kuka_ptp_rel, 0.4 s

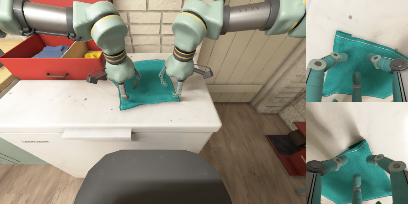R joints 117 26 -107 109 -104 87 109, 486 -79 60, 18 5 -98, -56 83 -6, 41, tips 0 -29 146, 25 15 147, -25 14 146. L joints 118 29 -108 113 -105 89 119, 473 100 60, 18 -2 -98, 43 90 6, 41, tips 0 29 147, 25 -14 147, -25 -15 146. Torso joints 218. Base. Head 0 48. Camera 105 0 401, 66 0 -75, 0 -100 0

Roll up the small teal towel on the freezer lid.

R: PTP_REL {A1 0.01, A2 -0.62, A3 -0.22, A4 -1.89, A5 1.11, A6 0.86, A7 -2.40}
R: GRIP(41.1)
L: PTP_REL {A1 -0.09, A2 -0.23, A3 0.01, A4 -1.26, A5 0.90, A6 0.47, A7 -1.32}
